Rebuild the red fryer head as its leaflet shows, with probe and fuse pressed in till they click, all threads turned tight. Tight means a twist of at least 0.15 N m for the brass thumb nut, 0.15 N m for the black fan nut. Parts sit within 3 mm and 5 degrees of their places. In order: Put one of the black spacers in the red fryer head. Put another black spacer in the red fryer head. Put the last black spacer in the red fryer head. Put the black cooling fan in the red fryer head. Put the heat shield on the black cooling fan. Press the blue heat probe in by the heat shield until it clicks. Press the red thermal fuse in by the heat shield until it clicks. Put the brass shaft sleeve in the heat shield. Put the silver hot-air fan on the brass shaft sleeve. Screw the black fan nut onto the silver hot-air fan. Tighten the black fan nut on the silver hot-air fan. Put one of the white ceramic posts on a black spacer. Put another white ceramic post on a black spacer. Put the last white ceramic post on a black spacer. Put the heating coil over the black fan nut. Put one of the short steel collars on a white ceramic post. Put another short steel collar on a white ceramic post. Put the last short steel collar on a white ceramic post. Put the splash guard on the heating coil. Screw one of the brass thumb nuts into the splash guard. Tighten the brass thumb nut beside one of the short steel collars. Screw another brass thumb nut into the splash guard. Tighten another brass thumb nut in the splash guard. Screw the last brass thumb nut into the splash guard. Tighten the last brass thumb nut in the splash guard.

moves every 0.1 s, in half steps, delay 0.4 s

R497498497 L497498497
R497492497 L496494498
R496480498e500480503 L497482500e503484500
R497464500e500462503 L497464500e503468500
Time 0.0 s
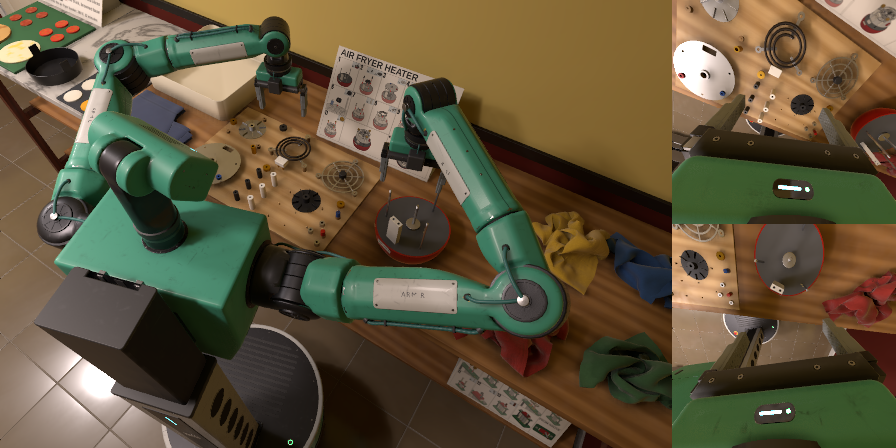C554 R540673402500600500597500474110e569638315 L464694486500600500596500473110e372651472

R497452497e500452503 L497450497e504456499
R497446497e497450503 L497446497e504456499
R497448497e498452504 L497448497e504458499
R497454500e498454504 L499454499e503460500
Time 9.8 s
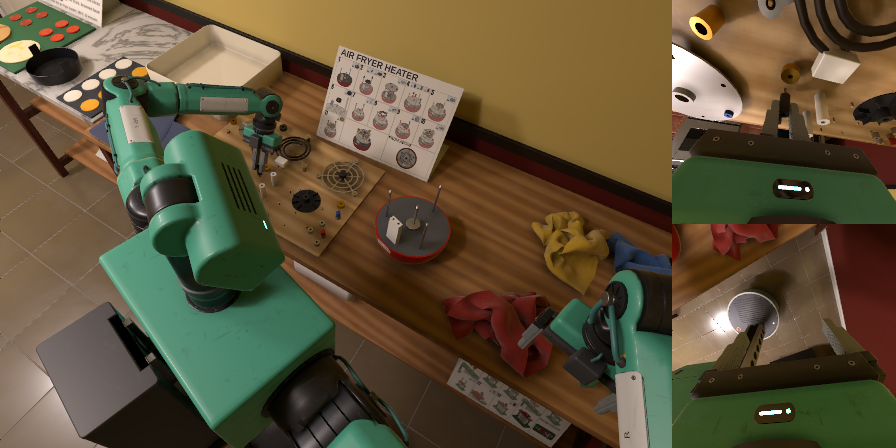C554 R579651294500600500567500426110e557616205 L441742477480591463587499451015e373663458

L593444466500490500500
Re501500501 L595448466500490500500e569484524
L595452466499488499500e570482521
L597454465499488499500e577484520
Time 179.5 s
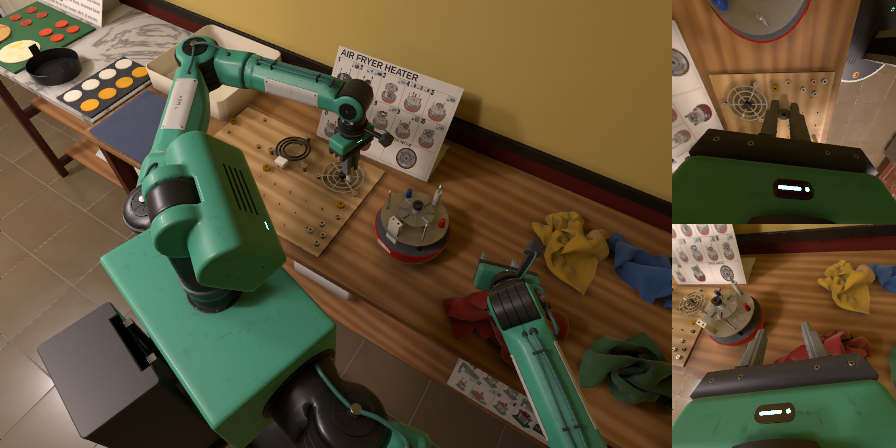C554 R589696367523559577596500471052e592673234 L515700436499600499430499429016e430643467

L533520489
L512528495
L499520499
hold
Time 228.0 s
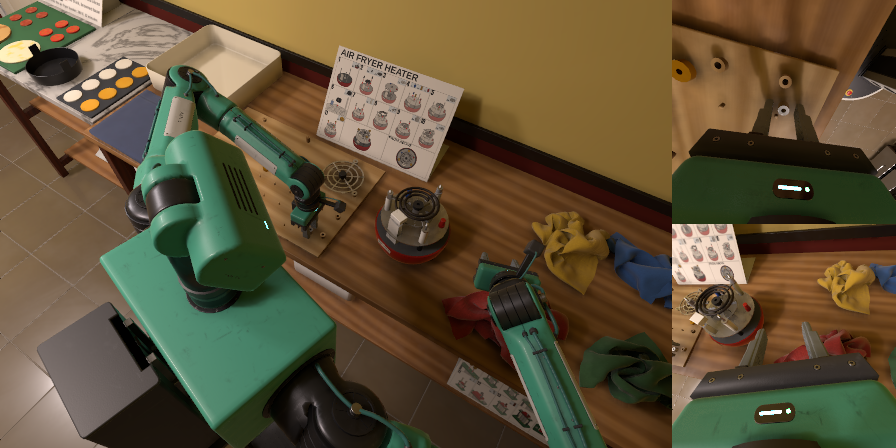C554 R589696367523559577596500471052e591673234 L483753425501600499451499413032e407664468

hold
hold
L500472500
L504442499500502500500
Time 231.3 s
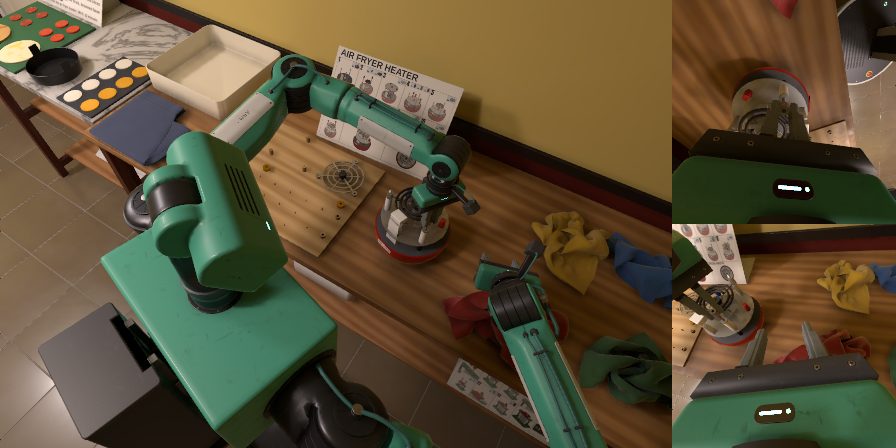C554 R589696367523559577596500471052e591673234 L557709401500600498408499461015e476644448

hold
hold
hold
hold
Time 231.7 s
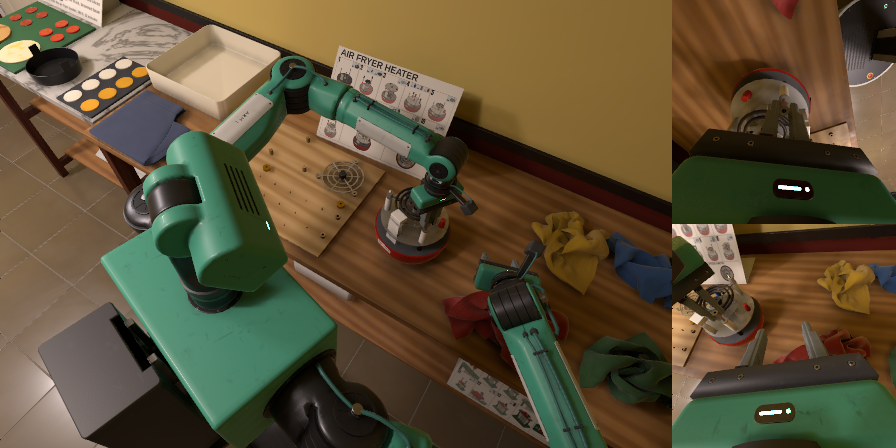C554 R589696367523559577596500471052e591673234 L557710402500600498408499461015e476645449

L494498500
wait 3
L497510500
L497522500
L497526500
L497520500
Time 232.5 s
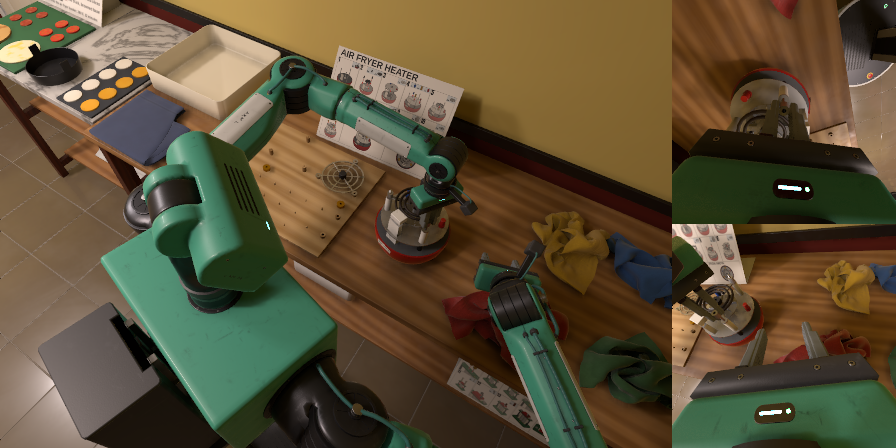C554 R589696367523559577596500471052e591673234 L557710402500600498408499461015e476645449

L497510500
hold
hold
L497498500500500500513
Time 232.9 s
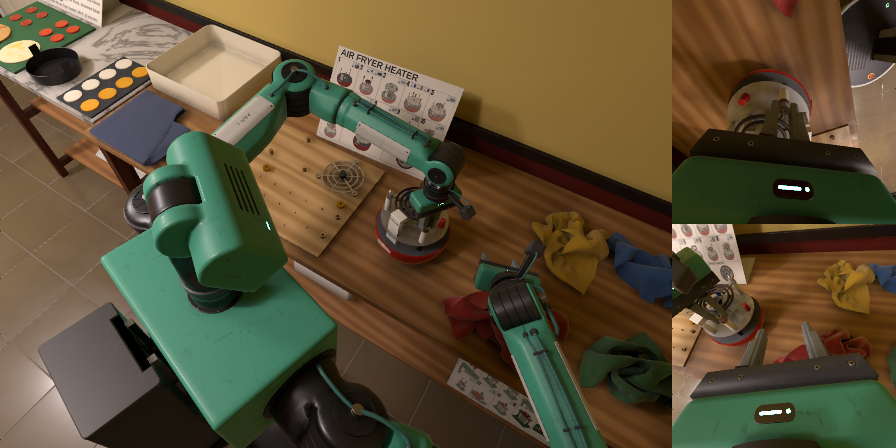C554 R589696367523559577596500471052e591673234 L557715402500600498408499461015e476648449

hold
hold
hold
hold
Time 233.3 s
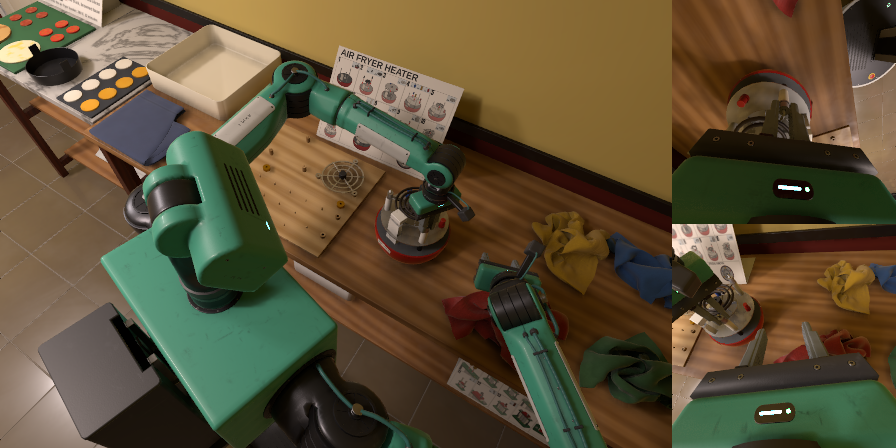C554 R589696367523559577596500471052e591673234 L557716402500600498408499461027e477648449

hold
L496468501
L493440504500496500500
L483432520501490499500e480464507
L468444539500484500500e461466519
L454466565500478500500
L443486580500474500500
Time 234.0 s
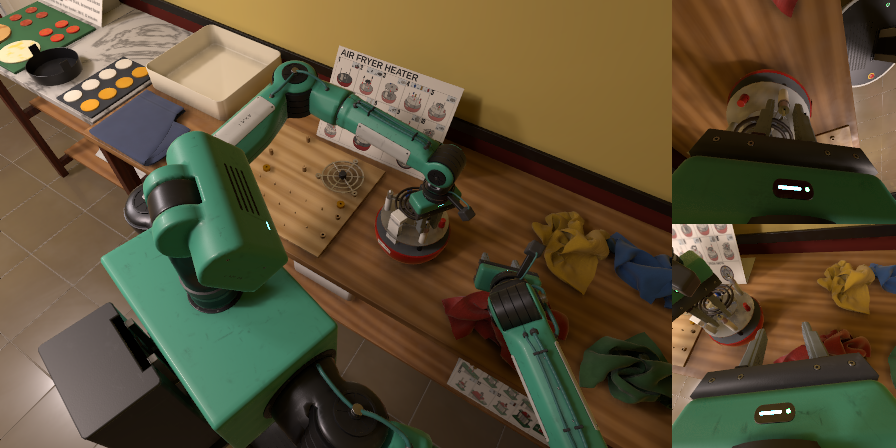C554 R589696367523559577596500471052e591673234 L557712402500600498408499461028e476645449

L437502588500472500500
L437510588500474500512e423506537
L437518586500474500500e424510532
L438524584501474501500e426512528
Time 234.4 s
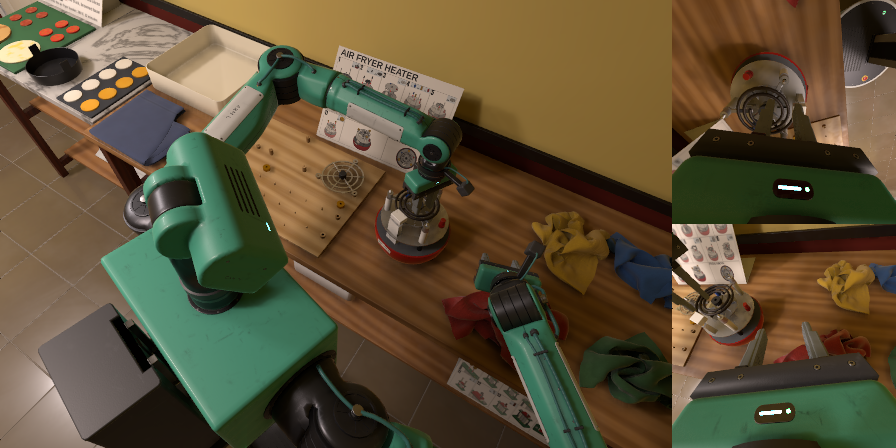C554 R589696367523559577596500471052e591673234 L550702412501600498414500449028e464641455

L437530586501474501500e431518524
L440532586501472501500e431522521
L441536584500472500500e435524517
L440540583500474500500e440522513
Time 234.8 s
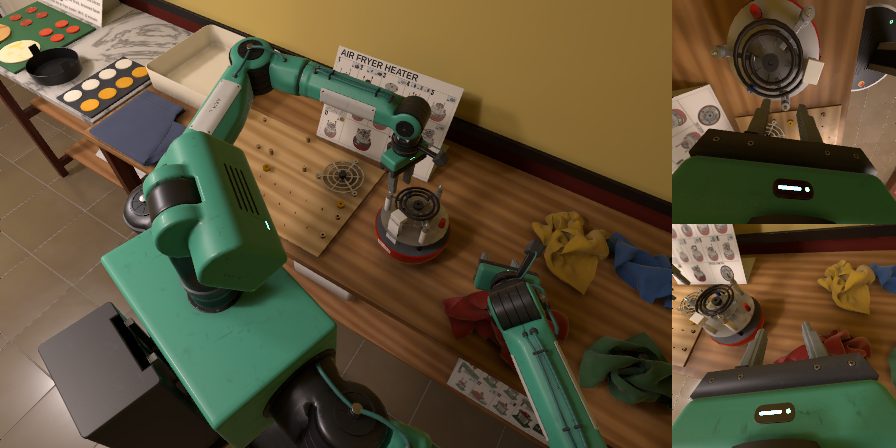C554 R589696367523559577596500471052e591673234 L538705430501600498425500433040e447643463

L441542582500474500500e443522511
L443546577501474501500e449524508
L445552576501474501500e454524506
L448558573500474500500
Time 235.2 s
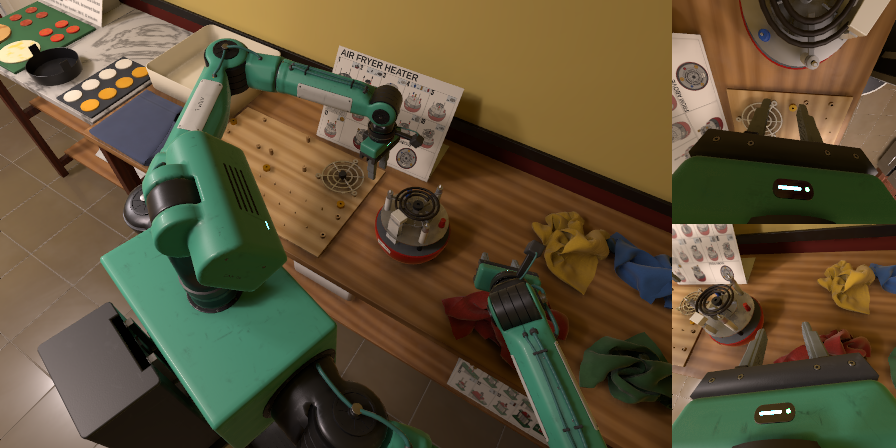C554 R589696367523559577596500471052e591673234 L526713448501600499440499420040e432647467

L451564568500472500500
L457570560501474501500
L469570541501480501500
L483560520501486499500
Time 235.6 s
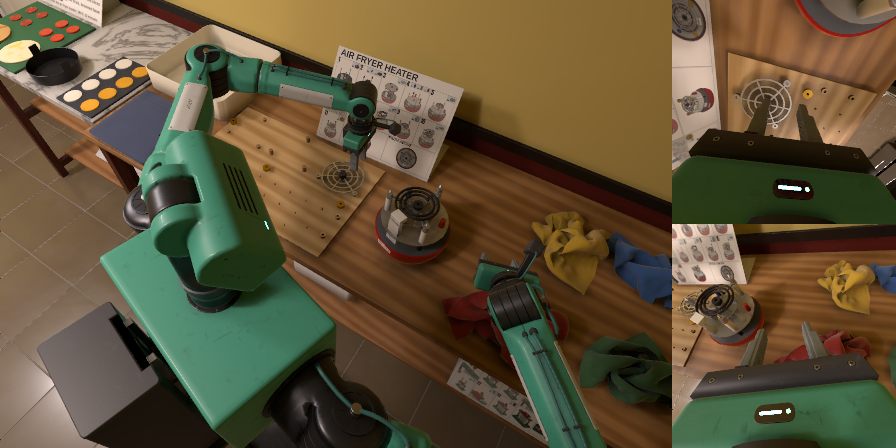C554 R589696367523559577596500471052e591673234 L514723465500600499456499410040e421652468

L493536507501492499500
hold
hold
hold
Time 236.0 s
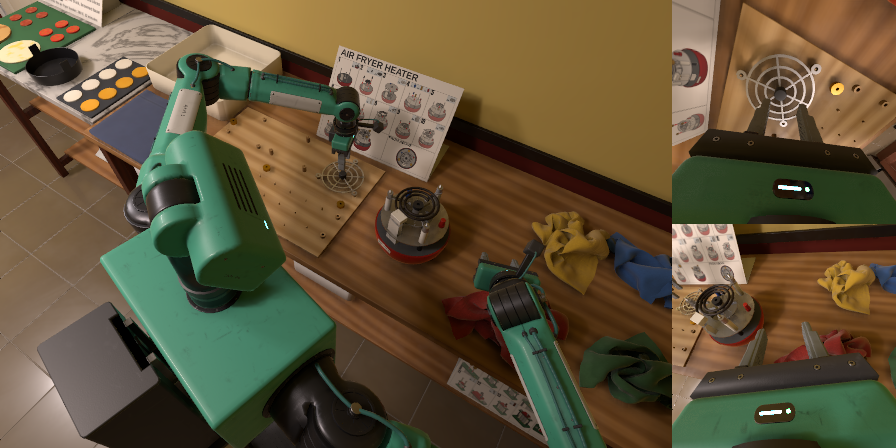C554 R589696367523559577596500471052e591673234 L507738476500600499472499404040e417659469

hold
hold
L501498499
hold
hold
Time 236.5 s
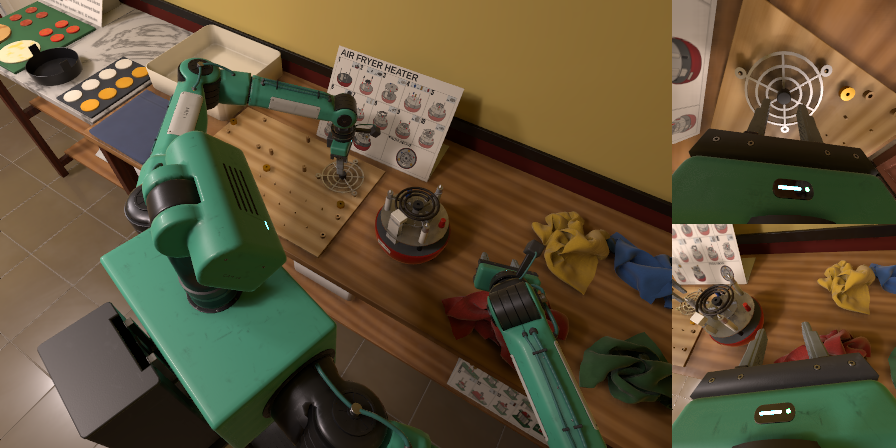C554 R589696367523559577596500471052e591673234 L506741477500600499474499403040e416660469

hold
L499520499e511504501
L500540497
L500544497
L501534499
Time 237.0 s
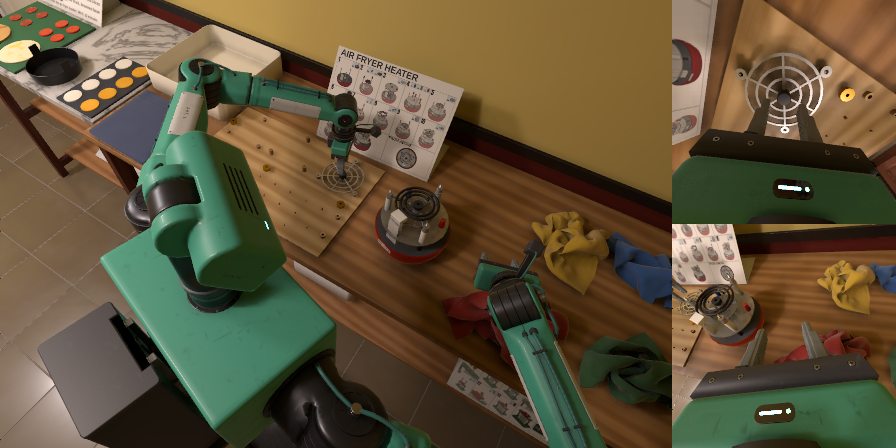C554 R589696367523559577596500471052e591673234 L507741477500600499474499403040e417660469

L499520499
hold
hold
L499498499500500500460
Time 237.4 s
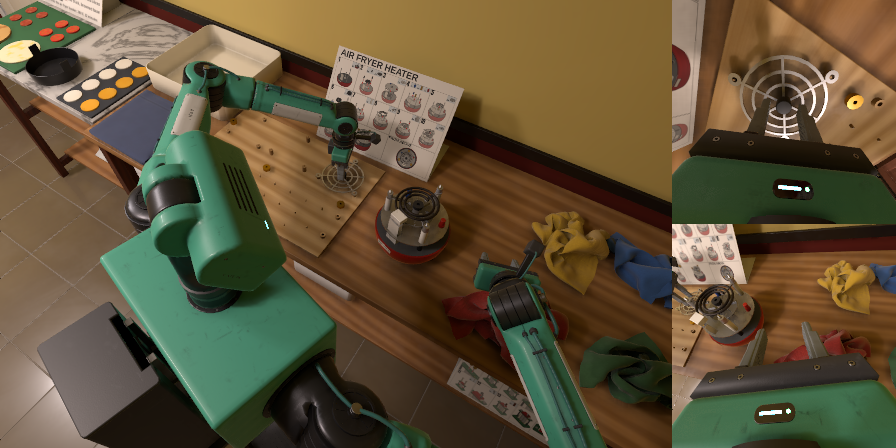C554 R589696367523559577596500471052e591673234 L507749476500600499474499403040e419663469

hold
L499498499
hold
hold
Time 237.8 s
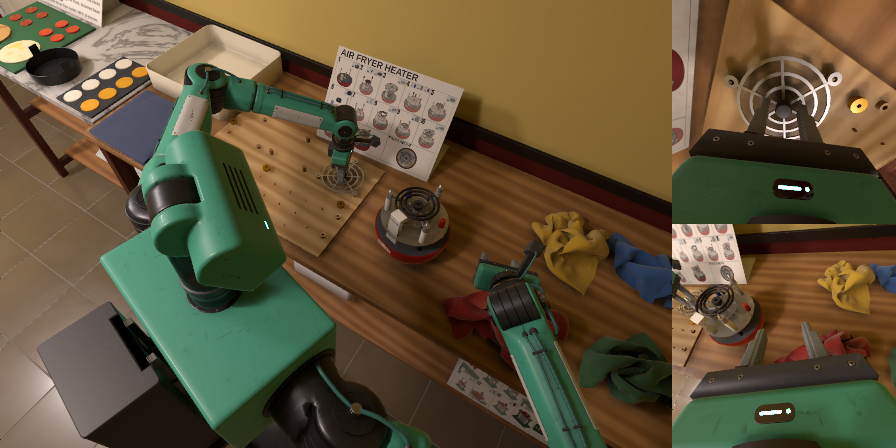C554 R589696367523559577596500471052e591673234 L507750476500600499474499403038e419663469

hold
L499472499
L500446497
L505418493500504500500e497466500
L508406485500508500500e504458499
Re501504504 L520400474500510500500
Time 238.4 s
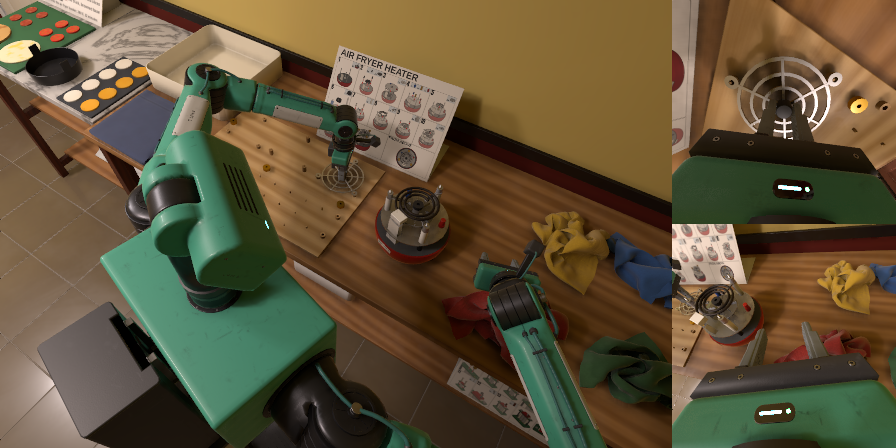C554 R589696367523559577596500471052e591673234 L507750476500600499474499403023e419663469

L529406463499510501500e520468498
L542406454500510500500e533470498
L543422446500510500500e541474495
L550424439500510500500e550468493
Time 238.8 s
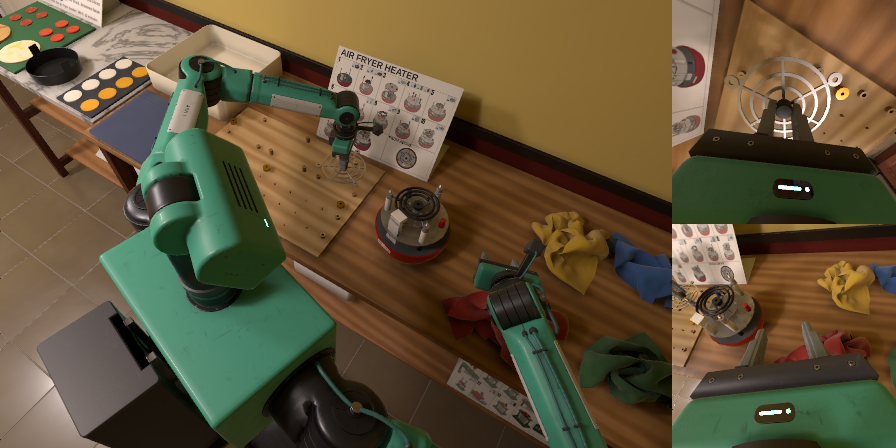C554 R589696367523559577596500471052e591674234 L508734475500600499471499404023e418654469

L553430434499510499500e559466491
L556438431499510499500
L559444428500510500500
L562452426500510500500
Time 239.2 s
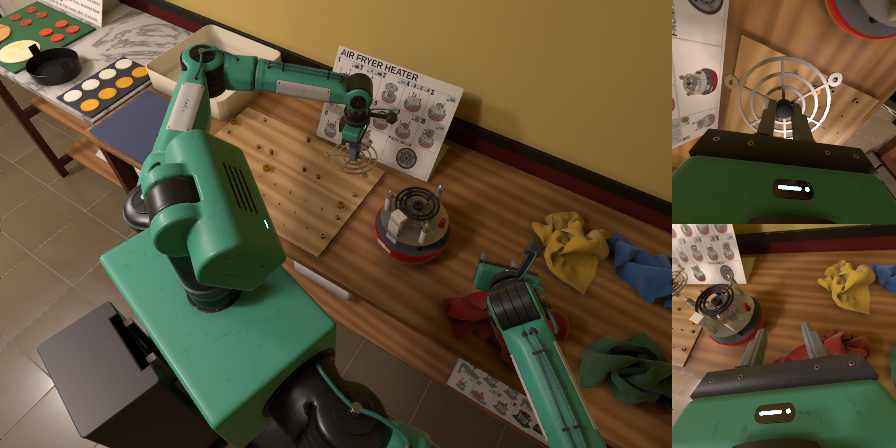C554 R589696367523559577596500471052e591674234 L517715465500600499464499407023e426648468

L564458424499510499500
L564468422499510499500e579482475
L566476420499512499500e583482469
L568488420500510500500e583490467
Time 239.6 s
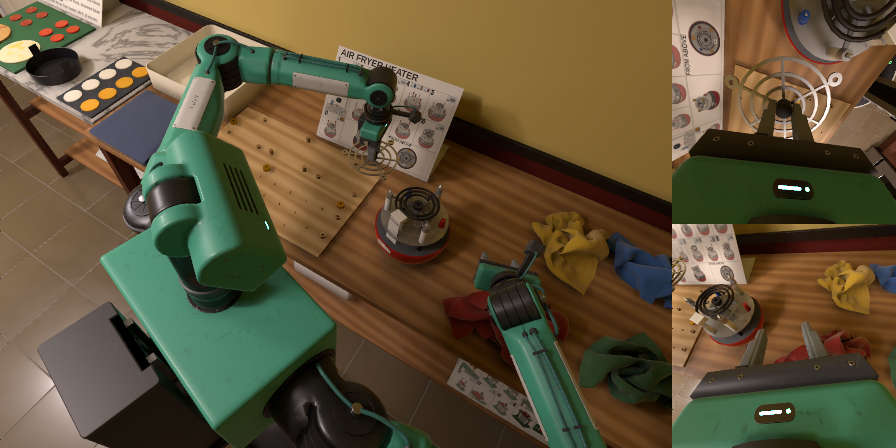C554 R589696367523559577596500471052e591673234 L530703450500600499457499410023e439642465

L565502423500510500500e586502464
L552524435499510499500e568514471
L537542454499508499500e551522479
L518546476
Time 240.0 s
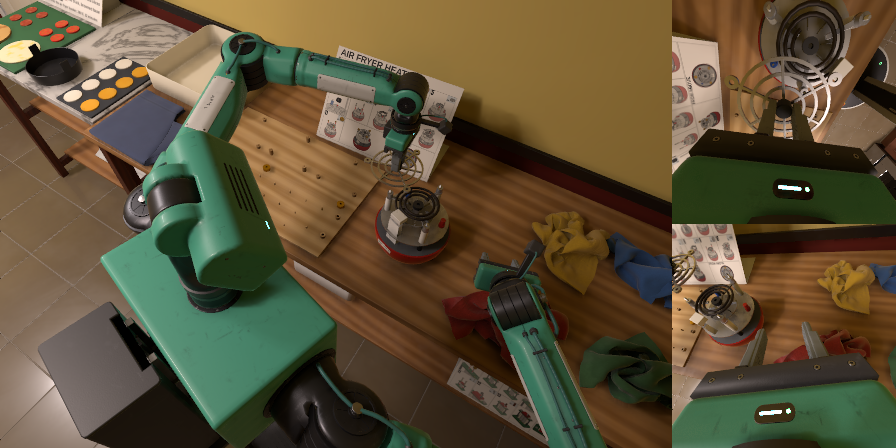C554 R589696367523559577596500471052e591674234 L544697434500600498450498414023e456638459

L505538490500502500500
L497520500500502497500
hold
L496496498
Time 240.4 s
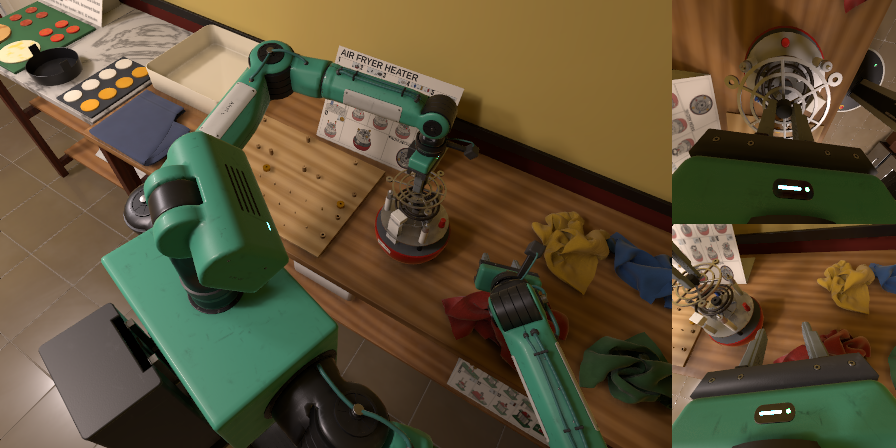C554 R589696367523559577596500471052e591673234 L554704421500600498445498417023e467642454

hold
hold
hold
L496498501
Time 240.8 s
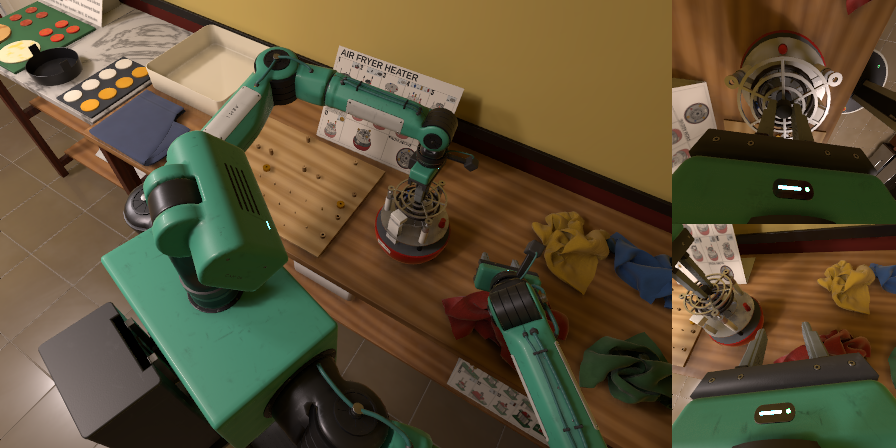C554 R589696367523559577596500471052e591673234 L555708421501600498444499417023e467643454

L494498502
hold
hold
hold
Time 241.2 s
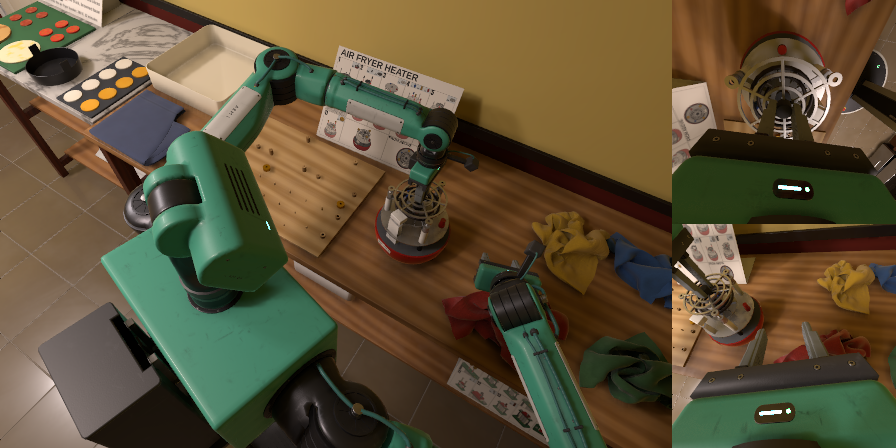C554 R589696367523559577596500471052e591673234 L555708421501600498444499417023e467643454

L499502501501500501500
L499506501503502503500
L499510501503502503500
L497508500
L496506501
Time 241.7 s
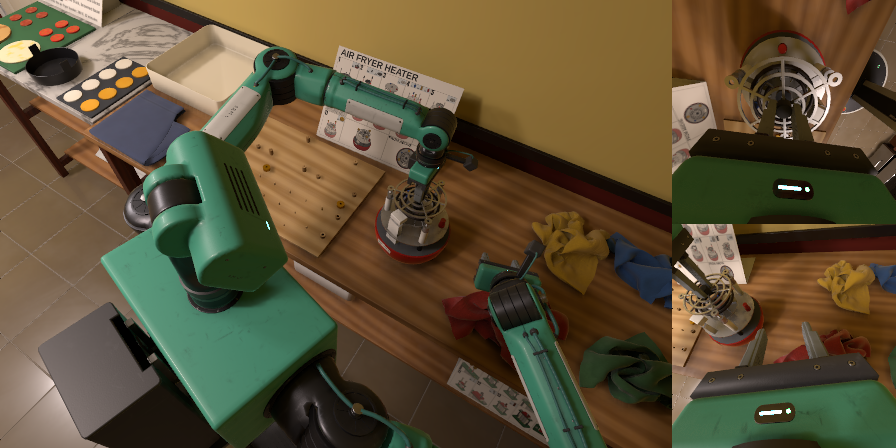C554 R589696367523559577596500471052e591673234 L555708421500600498444499417023e467643454

hold
hold
L497496500
L497498500
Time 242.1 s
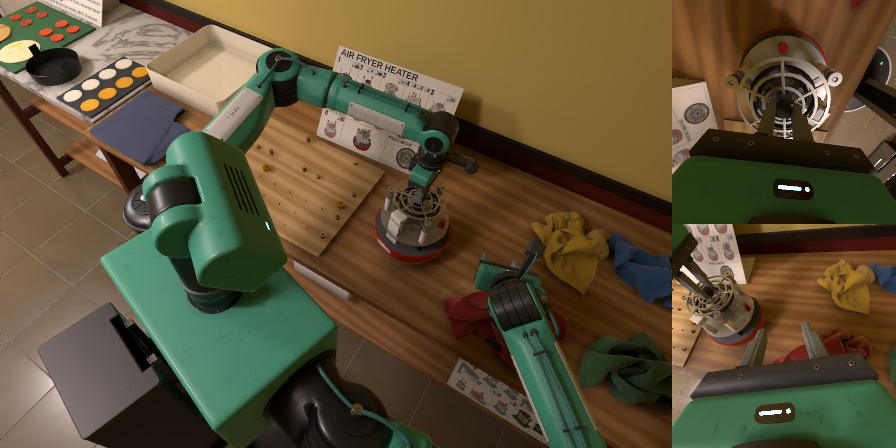C554 R589696367523559577596500471052e591673234 L555710421499600499443499418023e468644454

L497504500
L497508500
L497506500
hold
hold
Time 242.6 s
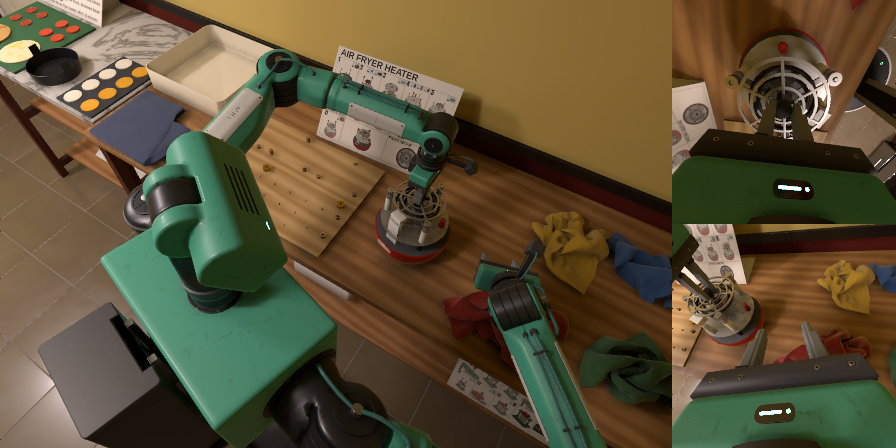C554 R589696367523559577596500471052e591673234 L555711421499600499443499418023e468645454

hold
L497498500500500500513
hold
hold
hold
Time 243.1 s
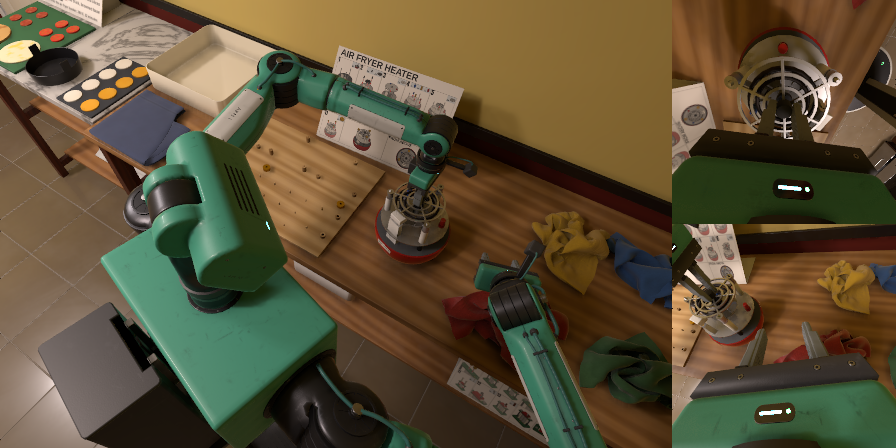C554 R589696367523559577596500471052e591673234 L555712421499600499443499418023e468645454

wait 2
L494476502500498500500
L488456505500496500500
L471456515500492500500e474476510
L450474525499486499500e456484520
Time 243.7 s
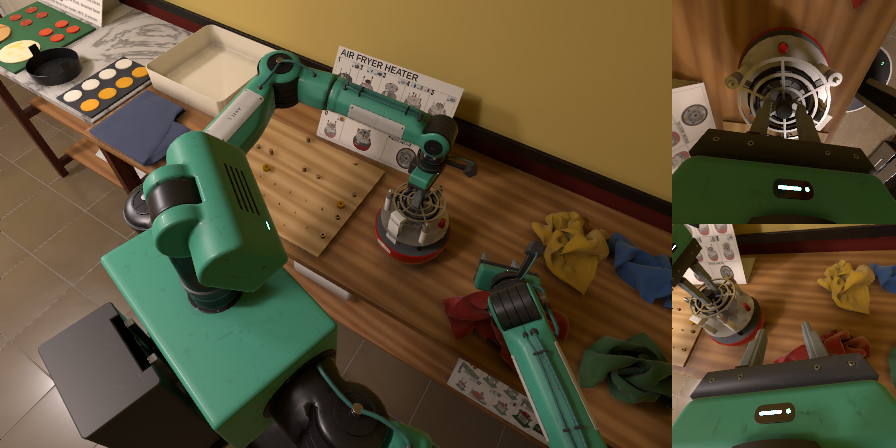C554 R589696367523559577596500471052e591673234 L555711421499600499443499418036e468645454

L428490540499478499500e432492531
L414502550500474500500e417502536
L406510554500472500500e410504534
L405514553500472500506
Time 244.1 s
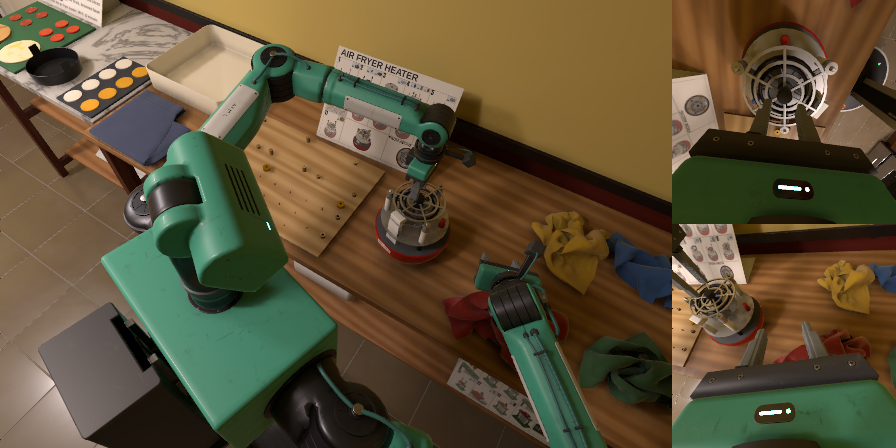C554 R589696367523559577596500471052e591673234 L550705424499600499448499414036e462641456

L405516553500472500500
L406520554500470500500
L408522553500470500500e408514515
L408524553500472500500e409512509
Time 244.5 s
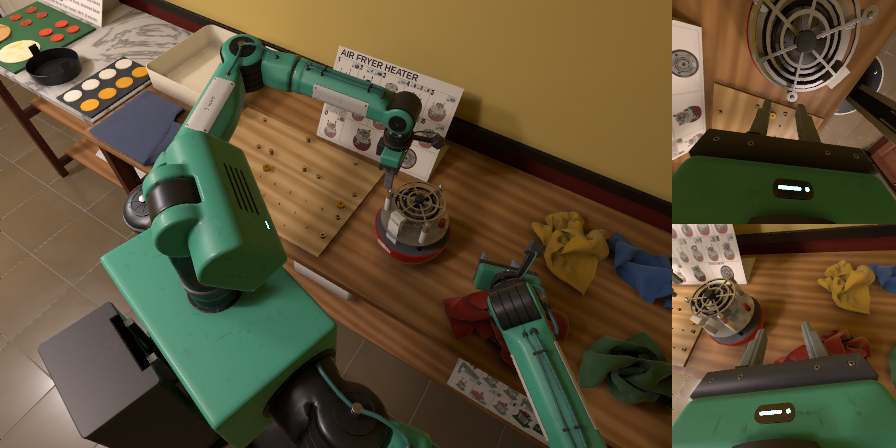C554 R589696367523559577596500471052e591673234 L531706435500600499466499406041e443641464

L408524553500472500500e408516505
L406526551500472500500e406520500
L408526550501472501500
L409528551501472501500
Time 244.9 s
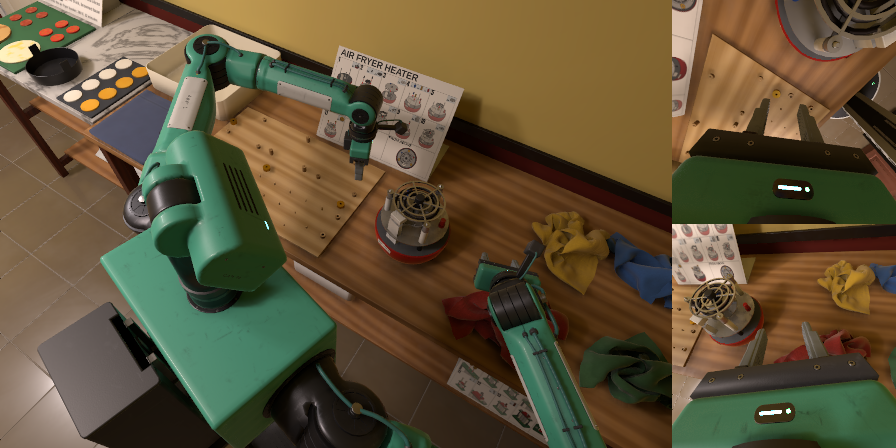C554 R589696367523559577596500471052e591673234 L512711446500600499487499401042e422644467

L411530550500472500500
L409532549500472500500
L411532550500472500500
L411534550500472500500e424516474
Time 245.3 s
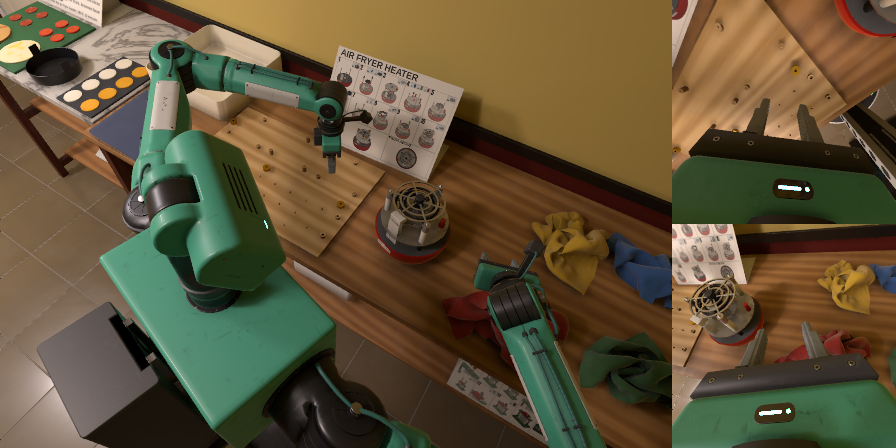C554 R589696367523559577596500471052e591673234 L493717458500600499508499400042e401649467

L411536550501472501500
L412536549501472501500
L414538547500470500500
L414542547500470500500
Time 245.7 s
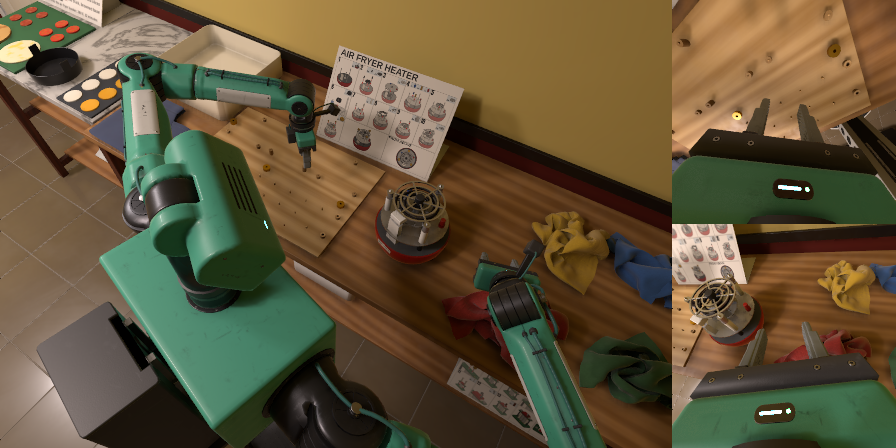C554 R589696367523559577596500471052e591674234 L474724468501600499528499404042e382654462

L419546545500472500500
L428548540501476501500
L447548528501480501500
L469544514500486500500
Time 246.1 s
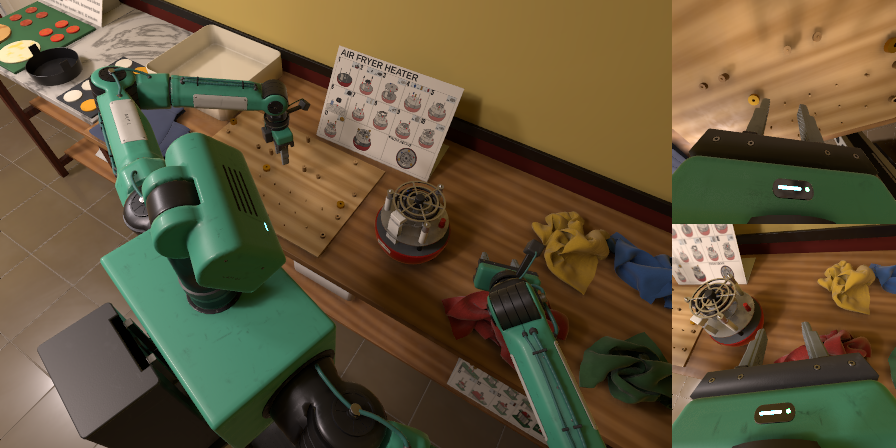C554 R589696367523559577596500471052e592674234 L456733479501600499548499412042e368659455

L487526506
L497508500
hold
hold
